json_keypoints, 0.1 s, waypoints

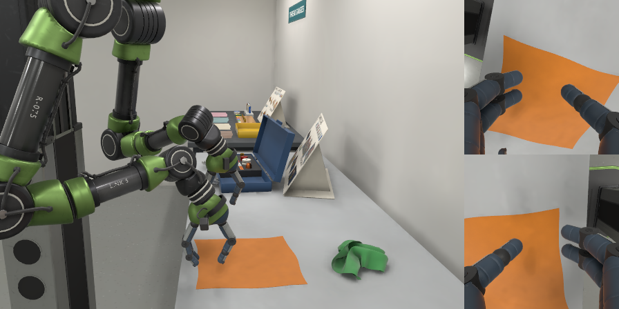R 297 -116 889, 0 0 -100, -100 -4 0, 42, tips 0 -30 146, 12 29 147, -12 29 146. L 323 103 946, 1 0 -100, 94 34 1, 42, tips 0 30 145, 12 -29 147, -12 -29 147. Base. Camera 355 -984 1351, -1 97 -24, 100 1 1
{"right": {"points": [297.6, -116.0, 1009.3, 328.2, -115.3, 889.2, 266.3, -117.6, 889.4], "thumb": [0.0, -29.8, 145.6], "index": [11.5, 29.3, 147.0], "middle": [-11.5, 29.1, 146.4]}, "left": {"points": [321.4, 103.4, 1066.1, 351.9, 113.3, 946.5, 293.8, 92.6, 945.8], "thumb": [0.0, 30.1, 145.3], "index": [11.5, -28.7, 146.7], "middle": [-11.5, -28.7, 146.7]}, "base": [0.0, 0.0, 0.000]}

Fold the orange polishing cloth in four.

{"right": {"points": [287.0, -111.6, 984.2, 317.8, -110.5, 864.1, 255.8, -113.1, 864.2], "thumb": [0.0, -29.0, 145.6], "index": [11.5, 29.5, 147.0], "middle": [-11.5, 29.0, 147.2]}, "left": {"points": [283.9, 93.3, 1002.3, 314.2, 99.8, 882.3, 253.5, 88.0, 882.3], "thumb": [0.0, 30.6, 145.2], "index": [11.5, -28.5, 146.5], "middle": [-11.5, -28.5, 146.5]}, "base": [-0.2, 0.2, 0.000]}
